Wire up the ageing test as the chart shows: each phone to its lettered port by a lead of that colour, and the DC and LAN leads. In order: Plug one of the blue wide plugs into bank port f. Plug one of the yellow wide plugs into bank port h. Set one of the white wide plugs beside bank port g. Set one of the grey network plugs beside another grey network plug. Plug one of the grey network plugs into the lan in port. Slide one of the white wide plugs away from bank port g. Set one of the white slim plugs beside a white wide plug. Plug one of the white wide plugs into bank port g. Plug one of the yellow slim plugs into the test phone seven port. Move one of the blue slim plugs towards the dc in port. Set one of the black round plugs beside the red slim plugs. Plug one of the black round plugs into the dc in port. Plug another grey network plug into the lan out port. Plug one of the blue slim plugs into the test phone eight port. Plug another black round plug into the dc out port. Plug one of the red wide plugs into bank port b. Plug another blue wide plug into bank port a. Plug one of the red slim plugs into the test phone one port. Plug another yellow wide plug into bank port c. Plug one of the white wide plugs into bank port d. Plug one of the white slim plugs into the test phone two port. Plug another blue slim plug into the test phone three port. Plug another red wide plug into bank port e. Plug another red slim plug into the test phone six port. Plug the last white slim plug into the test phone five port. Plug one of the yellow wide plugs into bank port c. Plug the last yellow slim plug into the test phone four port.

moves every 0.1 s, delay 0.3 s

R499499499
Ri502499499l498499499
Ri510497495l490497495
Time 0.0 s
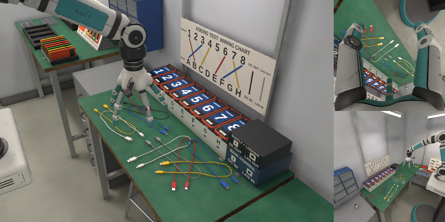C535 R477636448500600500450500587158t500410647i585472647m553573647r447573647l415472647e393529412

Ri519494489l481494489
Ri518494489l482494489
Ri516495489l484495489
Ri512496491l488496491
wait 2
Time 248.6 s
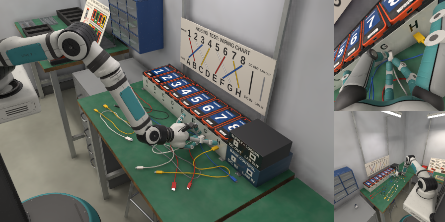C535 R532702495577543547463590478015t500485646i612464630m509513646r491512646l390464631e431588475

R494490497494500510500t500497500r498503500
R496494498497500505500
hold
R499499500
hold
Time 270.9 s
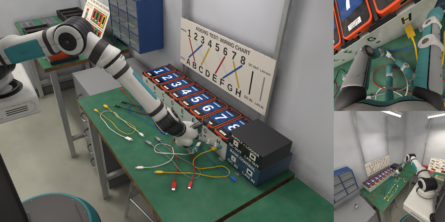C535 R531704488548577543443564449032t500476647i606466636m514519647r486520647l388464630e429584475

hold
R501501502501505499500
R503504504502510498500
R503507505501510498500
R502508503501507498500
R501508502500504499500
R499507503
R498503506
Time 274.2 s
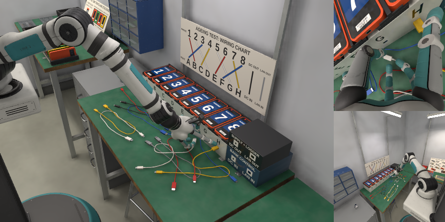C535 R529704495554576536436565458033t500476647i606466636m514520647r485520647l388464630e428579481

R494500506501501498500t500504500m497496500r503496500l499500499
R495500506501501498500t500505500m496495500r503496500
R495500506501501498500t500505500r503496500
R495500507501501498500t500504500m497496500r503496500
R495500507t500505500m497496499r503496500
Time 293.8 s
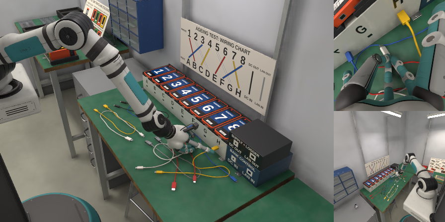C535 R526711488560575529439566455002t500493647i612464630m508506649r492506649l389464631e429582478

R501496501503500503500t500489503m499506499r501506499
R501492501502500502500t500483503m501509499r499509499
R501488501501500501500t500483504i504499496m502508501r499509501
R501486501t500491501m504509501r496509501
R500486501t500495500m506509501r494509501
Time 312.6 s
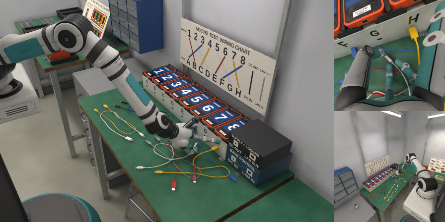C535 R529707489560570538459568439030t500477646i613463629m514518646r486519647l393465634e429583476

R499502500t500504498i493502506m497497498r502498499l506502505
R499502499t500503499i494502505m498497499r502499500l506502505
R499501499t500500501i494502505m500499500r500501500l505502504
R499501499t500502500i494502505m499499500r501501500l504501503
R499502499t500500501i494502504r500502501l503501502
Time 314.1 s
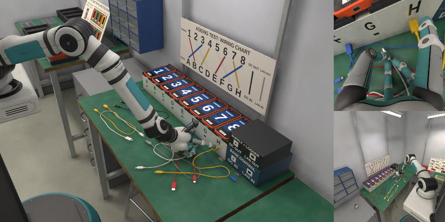C535 R528711488560570538459568439010t500486644i594470643m509511644r491506642l404469642e430586475

Rr503503501l503501501
Ri499500500l504502502
Rl504502502
R499497499
R499495498500500500500
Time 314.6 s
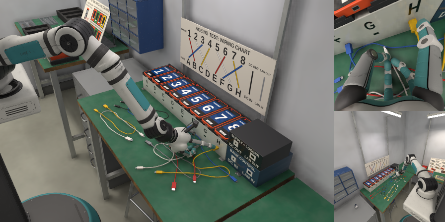C535 R528711488560570538459568439005t500489643i590471645m508509644r492505642l406469643e430586475

R499494496503500502500
R499495495507499505500
R500496495511499509500
R500498494513499511500
R500499494514499511500
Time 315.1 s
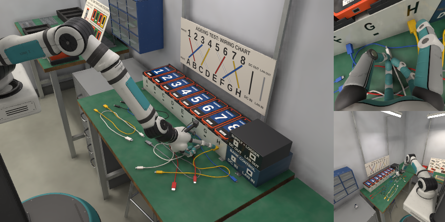C535 R528710487559571539458568440006t500489643i589471645m508509644r493507643l410471645e430585474

R500499493514499511500
R500499494514499511500l501500500
R500499494514500511500
R500499495513500511500
R499499495511499509500
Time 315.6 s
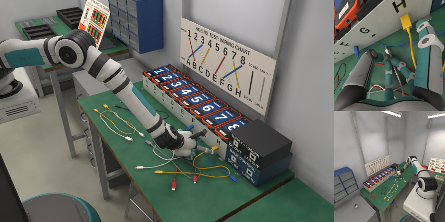C535 R528709485545569557446571456006t500489643i589471645m508509644r493508644l410471645e431594468

R499500497507499505500
Rm498500500
hold
Rt500501500
Rr502499499
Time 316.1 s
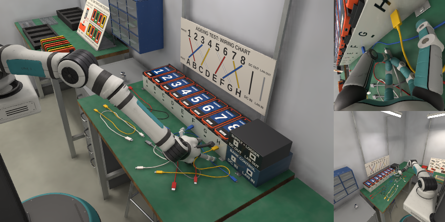C535 R528709482532563571434569470005t500489643i589471645m508507643r493508644l411471645e431607463

Rm498501500
hold
Rr503499499
hold
hold
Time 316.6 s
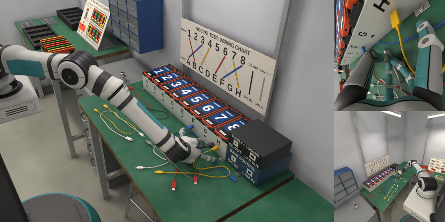C535 R528709482532562571434569470004t500490643i589471645m507506643r492508644l411471645e431607463

Rt500501500
hold
hold
Rm498500500
hold
hold
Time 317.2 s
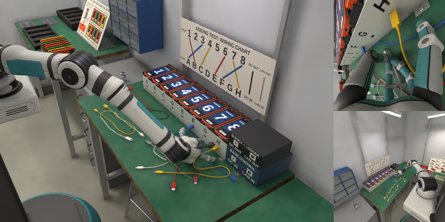C535 R528709482533562571434569470004t500491643i589471645m507506643r493508644l411471645e431607463

Rr503498499
hold
Rt500501500
Rm497500499
hold
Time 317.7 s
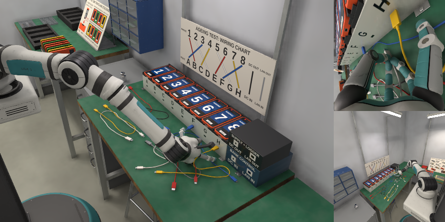C535 R528709482533562571434569470003t500491643i589471645m507506644r493508644l411471645e431607463

hold
hold
hold
hold
hold
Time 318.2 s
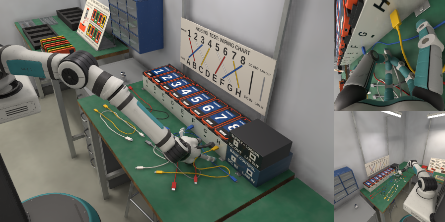C535 R528709482533562571434569470002t500492643i589471645m507506644r493507645l411471645e431607463

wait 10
R498498502496501496500
R497498502492501492500
R497498502493500493500
hold
hold
hold
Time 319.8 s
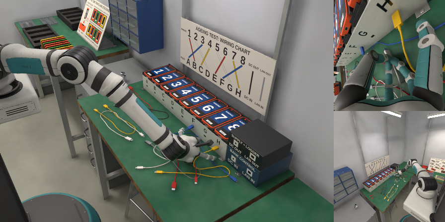C535 R528709482536564568436570468002t500492643i589471645m507506644r493507645l411471645e431602464

hold
hold
hold
hold
hold
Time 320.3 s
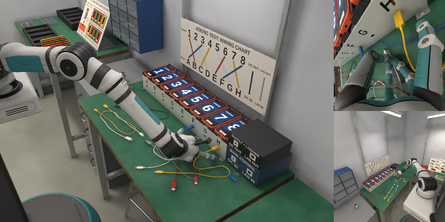C535 R528709483538565566439571465002t500492643i589471645m507506644r493507645l411471645e431601464

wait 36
R499498501498500498500
R498498501495500496500
R498498502492501492500
R498498502490501490500
R497499502488501489500
R497499503487502488500
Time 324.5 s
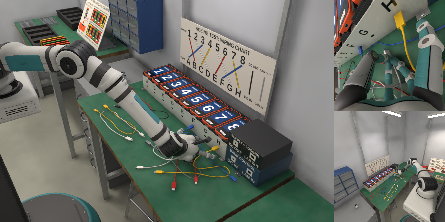C535 R528709483540566564441572462002t500492643i589471645m507506644r493507645l411471645e431599465

R497499503486502487500
R497500503486502488500
R497500503487501488500
R497500502488501489500
R497499501490501492500
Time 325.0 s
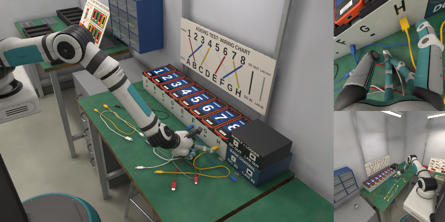C535 R528709483556568547456573448002t500492643i589471645m507506644r493507645l411471645e430588470

R498499501493501495500r503498499
R499499500497500497500
Rt500496504i524493484m500503503r500502502l476492484
R499499500t500498504m499502503r502500502
Rt500500502m498501502
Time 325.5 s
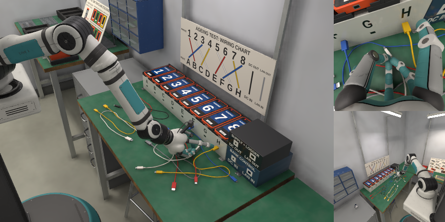C535 R527710484568566533466568435002t500492643i589471645m507506644r493507644l411471645e429584474

Rt500504500m497498500r504497500
Rt500505500i502499498m496496501r505495501
Rm495496502r505494501
Rt500504500m494495501r506494499
Rt500506500m494495498r506494497
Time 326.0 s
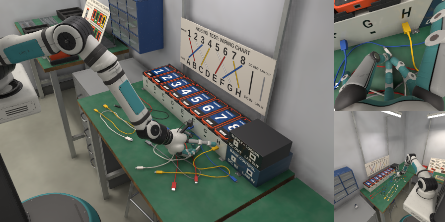C535 R527710484568565533467568434003t500491646i612464630m507507647r493507648l388463630e429584474

Rt500507500m493495497
Rt500507498m494496497
Rt500509494i496501503m492492495r509492495l503501503
Rt500511492i494502505m490489493r510489493l506502505
Ri494502505l506502505
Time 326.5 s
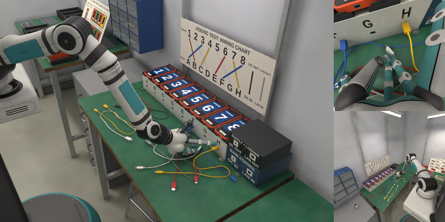C535 R527710484568565533467568434000t500494649i613464629m506505651r494505651l388463629e429584474

Ri494502505l506502505
Ri494502505l506502505
Ri494502504r510490493l506502505
Ri494502504l506502504
Ri494502504l506502504
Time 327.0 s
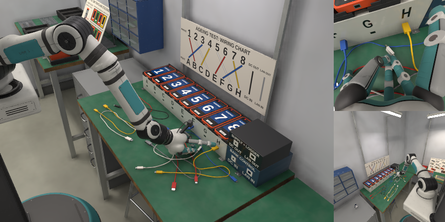C535 R527710484568565533467568434000t500495648i606466635m506504651r494505651l394465634e429584474

Ri493502504l506502504
Ri493502504l506502504
Ri493502504
Ri494502503l502501501
Ri496501502
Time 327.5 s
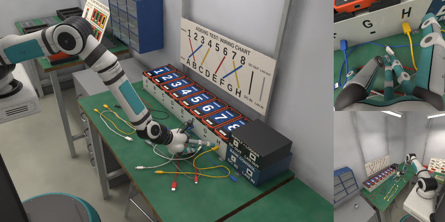C535 R527710484568565533467568434000t500495648i598468640m506504651r494505651l402468640e429584474

hold
Rl502501501
hold
Rl502501501
Rl502501501
Rl502501501
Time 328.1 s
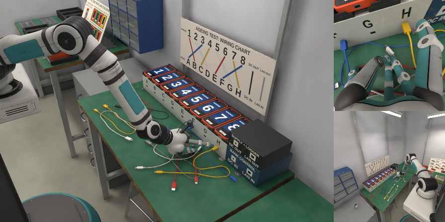C535 R527710484568565533467568434000t500495648i589471645m506504651r494505651l406469643e429584474

Rl502501501
Rl502501501
Rl502501501
Rl502501501
Rl502501501
Rl502501501
Rl502501501
Rl502501501
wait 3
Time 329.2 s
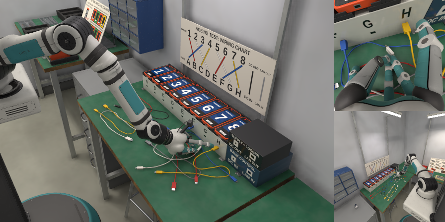C535 R527710484568565533467568434000t500495648i589471645m506504651r494505651l409470644e429584474

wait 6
R499498500
R499493501
R499487502500501501500
R501487504503502505500
R503491505507503509500
R506494506509504512500
R506495506510504514500
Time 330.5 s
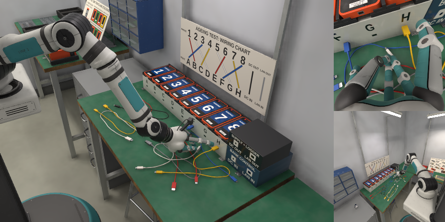C535 R527707484568566533465568435000t500495648i589471645m506504651r494505651l410471645e428581475

R506496506511505515500
R506497505510505515500
R505501504508504511500
R504503503505503507500t500503498i504499498m495497498r505497498l496499498
R502505502t500502498i512496493m495498498r505498498l488496493
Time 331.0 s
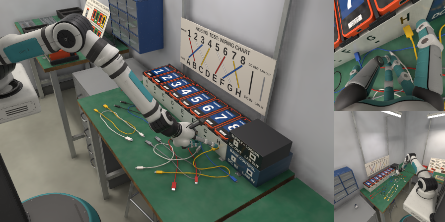C535 R530705488553574540444567451000t500495648i589471645m506504651r494505651l410471645e429582475

R502504501t500502498i516495490l485495490
R502503499500500500500i515495490r505497497l486495490
R503502498t500504497i510497493m495497497l491497493
R504502497t500505497r505497498
R504501497t500506497i501500499r505498498l498500499
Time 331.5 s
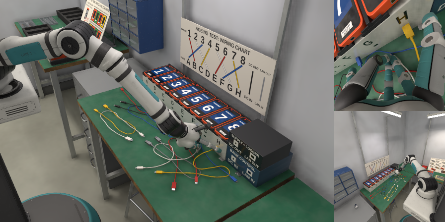C535 R533707489548576543437564457000t500493648i601467638m506504650r494504650l399467638e431587475

R502498495499500499500t500506497i498501501m494498498r505498498l501500501
R499496493498500498500i497501503m494498498l503501502
R496492492496500497500i497501502l504501503
R495490492496500497500
R496493495497500498500
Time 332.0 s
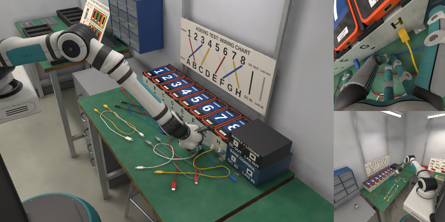C535 R535707487548576543437564456000t500492648i607465634m507503650r494503650l393465634e431590474

Rt500505497
Rm495497498
hold
R499498500t500505497i500500501m494497497
Ri499500501l501500501
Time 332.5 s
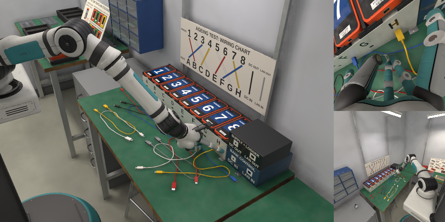C535 R533705484551577539439564453000t500492648i604466636m507503650r494503650l396466636e430586474

hold
Rt500505497i498501501l502501501
Ri499501501m495497498r505498498l502501501
hold
R499498500500499500500t500504497i501500500m496497497r504499498l499500500
Rt500500498i504498497m498501498r501503499l495498497
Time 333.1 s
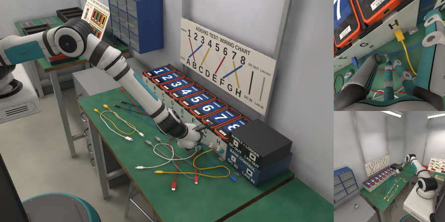C535 R534705484551577539439564453000t500492647i602467637m507503650r494503650l398467637e430586474

R499498500500499499500t500498498i508497493m501504498r501503496l491497493
R499498500500498499500t500493499i509497492m502507497r497509497l491497492
R499497500t500496500m501505497r496509500
R499497500500499500500t500495501m502506499r497508500
R498498500500499500500m501504500r498504500
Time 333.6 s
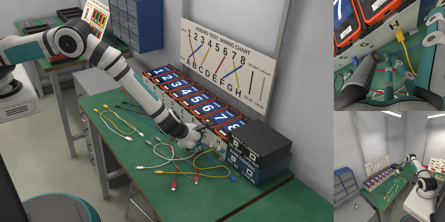C535 R534704484551577540440564452000t500491646i606466635m508504649r494504649l394465635e430586474

R499498500500498500500t500495501m503506501r498504499
R499498500t500497500m502504500
R499497500500499500500t500495500m503505500r497504500
R499497500500499500500t500498500m501503500r498502500
R499497500500498500500t500495500m503504500r497504500
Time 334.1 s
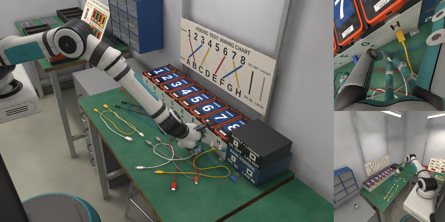C535 R534704484549577541442564450017t500483647i613464629m510512647r490514647l387463629e430586473

Rt500498500m501502500r499502500
Rt500496500m502504500r498503500
hold
hold
Rr499501500
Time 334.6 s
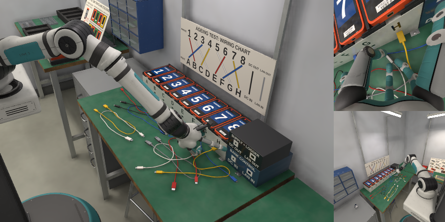C535 R534703483548577542443564449030t500477647i613464629m513518647r487519647l387463629e430586473

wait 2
R501499504498501499500t500502499m499499499r501498499l500500501
R503501508496502499500t500505498i497501503m497496498r503496498l502501503
R503502511495502499500t500503500i500499500m498498500r502497500l500500501
R503502509495502499500t500501500i500500501m500499500r501499500l501500501
R502502506t500503499i497501503m498497499r502497499l502501502
R500503502t500499500i500500499m501501500r499500500l499500499
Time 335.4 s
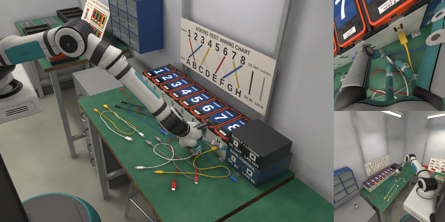C535 R535704486549578539442563448027t500479645i612464630m513518645r487518646l387463629e430586475

R500502499t500501500i500500499m499499500r501498500l500500499
R502500498t500498501i503499497m501501501r499501501l499499499
R503500497t500501500r501500500
R503500497t500504498i502499498m498497498r503497498l500500499
R503500498t500500501i504498496m500500501r499501501l498500498
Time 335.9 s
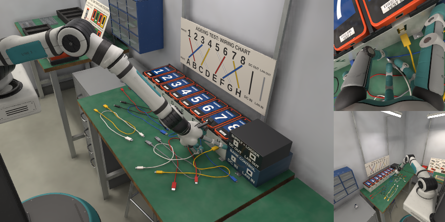C535 R536706487551579535442561446025t500480646i609465633m512517646r488516646l390464632e431587477

R503500498m500500501r499502501
R503501498i504497496
R502503499i504497496r498503501
R501504500i503496496
R501504500i500497498r498504502
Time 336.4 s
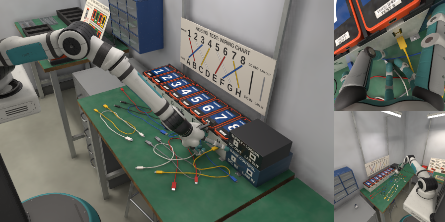C535 R538706485551579535442561447024t500480647i611466631m512517647r489515646l388464630e431589476

Rr498506503
Ri499498500r498508504
Ri498498500
Rr499509504
Ri498498499r499510504
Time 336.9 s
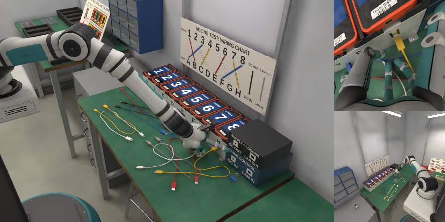C535 R539707485551579535441562447023t500479647i612464630m512517647r488512645l387464629e432590476

Ri503496494r499511504
Ri504496494
R499504502500499500500i504496493r499512504
R500502501500502500500i503496493r498513504
R499501500500505500500i504496493r498514504
R499501498500506500500i501498496
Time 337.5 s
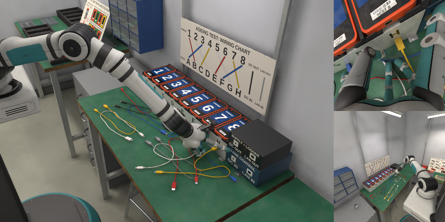C535 R539707485551579535441562448023t500479647i611464630m512517647r488513646l387464629e432590476

R499501497501505501500i503500497r497513504
R500502497i502502499
R500503496i502502499
R499504496i503500498r497512503
R499505496i501500499
